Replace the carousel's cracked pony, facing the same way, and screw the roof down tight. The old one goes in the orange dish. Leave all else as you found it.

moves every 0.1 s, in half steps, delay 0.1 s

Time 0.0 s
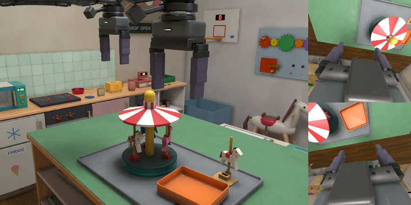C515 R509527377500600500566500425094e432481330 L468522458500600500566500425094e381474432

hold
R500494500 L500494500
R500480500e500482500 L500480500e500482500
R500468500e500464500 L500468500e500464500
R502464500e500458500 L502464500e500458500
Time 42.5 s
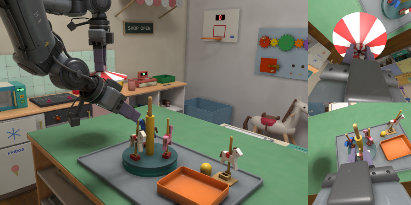C515 R485555425562561549563499422022e454468332 L453531478500600500496500400035e387473417

R500518500491500512500
R503522503491500512500
R507526506492500508500
R508526508497500505500
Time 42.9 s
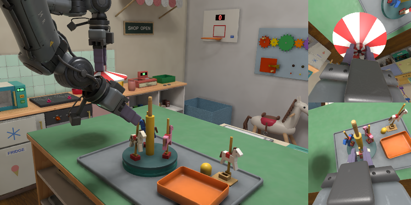C515 R486559425558568546563499422022e454469333 L453531478500600500496500400035e387473417

R512520511
R509512506
hold
R498504498498498502478
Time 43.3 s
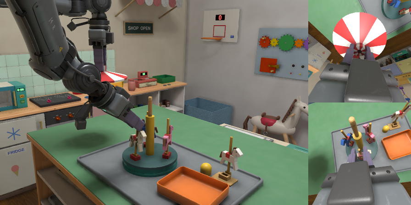C515 R488563427556569545563500422022e456470336 L453531478500600500496500400035e387473417

hold
hold
R498504500
hold
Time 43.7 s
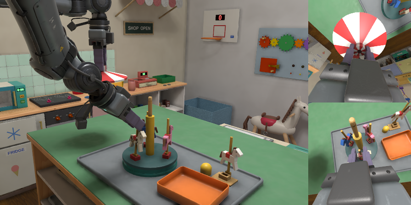C515 R488563426556570544563499422014e456470336 L453531478500600500496500400035e387473417

hold
hold
R502498498500500500500
R502488500
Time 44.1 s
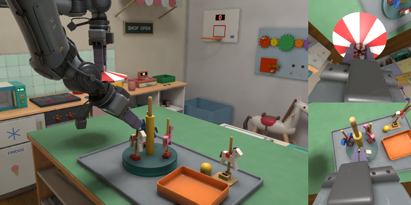C515 R488563427556570545563499422005e456470336 L453531478500600500496500400035e387473417

R502478500
R500474500
R498474498
R498478500
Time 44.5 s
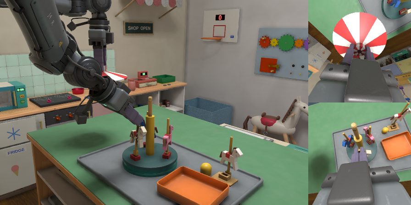C515 R488559427556570545563499422005e455470333 L453531478500600500496500400035e387473417

R500486500
hold
hold
R497498493491494496500
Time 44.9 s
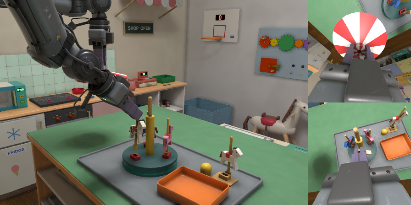C515 R488556427556570545563499422005e454469332 L453531478500600500496500400035e387473417

R496492483479484491500
R494490470464474486500
R498490461453464482500
R510494463445454482500
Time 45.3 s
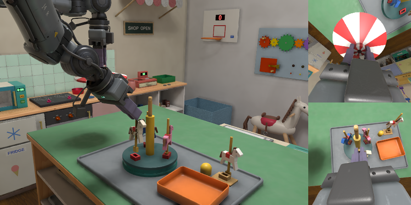C515 R487554423555573540571483432005e455469330 L453531477500600500496500400035e387473417

R526502467440448483500
R538510467440448485500
R545516465439446487500e548520506
R545520465439446487500e550520513
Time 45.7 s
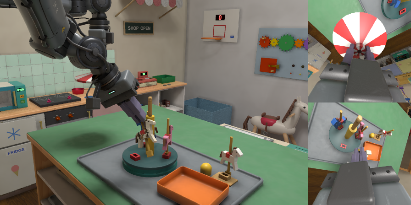C515 R492555415553581527585452477005e461471328 L453531478500600500496500400035e387473417

R545526465439446487500
R541534464439446491500
R541542464440444495500
R540552466441444499500
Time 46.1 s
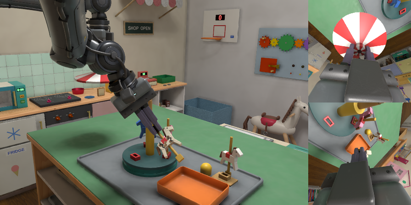C515 R501560407553584510577447537005e472475331 L453531478500600500496500400035e387473417

R538560467440444503500
R535564469439444507500
R533564470443446508500
R526564477458458505500
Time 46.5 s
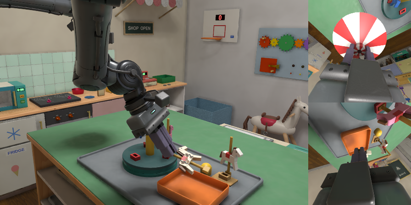C515 R510574399551586493550477584005e481478339 L453531478500600500496500400035e387473417

R518562483473474502500
R508552492485488501500
R502540500
R498532502
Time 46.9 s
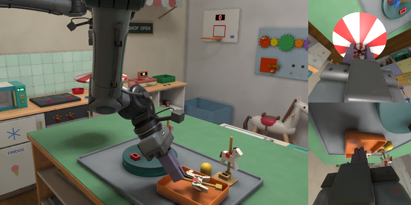C515 R515587395552584484530500596005e484479349 L453531478500600500496500400035e387473417

R498524500
R500512500
R502504500502500502517
hold
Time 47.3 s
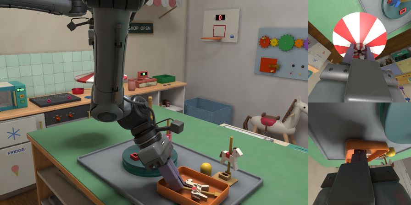C515 R515592395552584484530500596005e484478354 L453531478500600500496500400035e387473417

R500500500500500500500
hold
hold
hold
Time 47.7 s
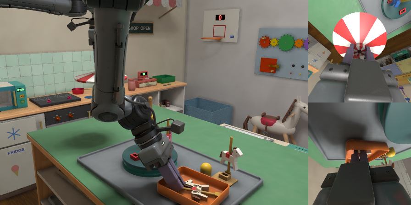C515 R515592395552584484530500596015e484478353 L453531478500600500496500400035e387473417

hold
hold
R494486501
R487468503
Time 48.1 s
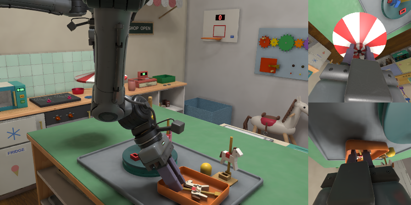C515 R515592396552584484530500596022e484478353 L453531478500600500496500400035e387473417

R485456505502506498500
R490446506507516495500
R510438508521538486500
R529434508533560479503
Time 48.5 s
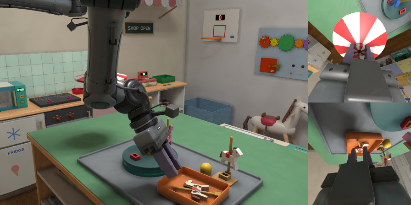C515 R512581397552584483538494592022e483478348 L453531478500600500496500400035e387473417

R537432510538572478500
R541434511538576478500
R546444512540576478500e471496530
R550454515541576482500e449492538
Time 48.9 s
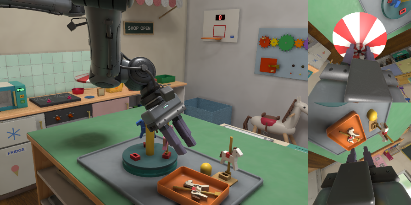C515 R521566399555580478576463553025e481478348 L453531478500600500496500400035e387473417

R545470512539572498500e448490532
R542482513543568509500e471494518
R544488516546566514500e497498503
R545492520546564516503e513502497
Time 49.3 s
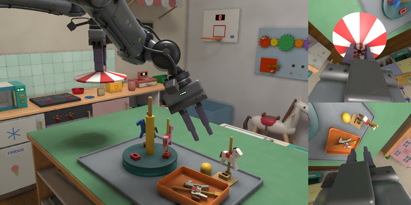C515 R531561402541588478590456492025e472477354 L453531478500600500496500400035e387473417

R548494523546564516500e509502498
R548496523544560514500e500502498
R528498514527536508500e513504478
Re532506458
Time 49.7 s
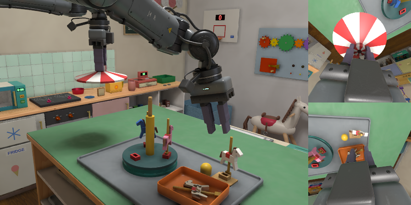C515 R541559407523597494578477441028e473477354 L453531478500600500496500400035e387473417

R500500500502500500500e542506450
Re543506452
Re542502456
Re542500460
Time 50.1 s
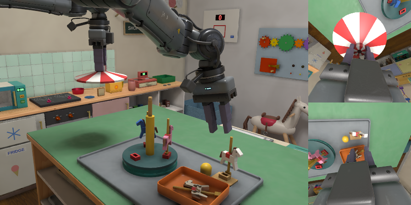C515 R541559407523597495577479440028e482478344 L453531478500600500496500400035e387473417

Re538498465
R503500503504506501500e522498476
R522498513521528507500e466500513
R537498520532544511500
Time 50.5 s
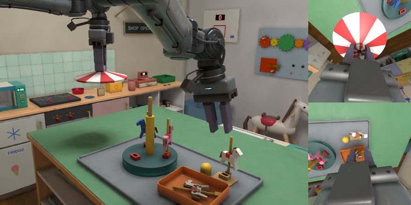C515 R542559408522597497574481436028e490478337 L453531477500600500496500400035e387473417

R530498515528540510500
R521498509519526506500
R512500503510512502500
R504500501504504501500
